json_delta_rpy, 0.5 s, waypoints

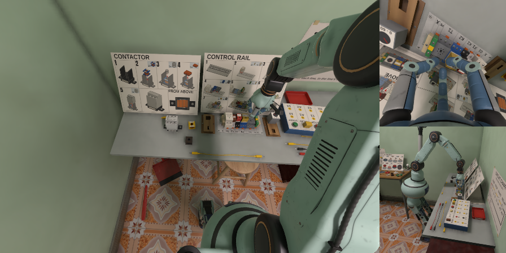R 468 -79 94, 1 0 -100, 1 100 0, 17, tips 0 -17 147, 14 8 147, -14 8 147. Base. Camera 39 214 672, 51 2 -86, 4 -100 0

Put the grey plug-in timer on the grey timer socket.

{"arm": {"position": {"x": 10.5, "y": -134.6, "z": 2.1}, "rotation": {"roll": 0.0, "pitch": 0.5, "yaw": 0.0}, "grip": 0.37, "thumb": {"thumb_x": 0.0, "thumb_y": -17.9, "thumb_z": 0.1}, "index": {"index_x": 15.2, "index_y": 9.1, "index_z": 0.0}, "middle": {"middle_x": -15.8, "middle_y": 8.9, "middle_z": -0.1}}}
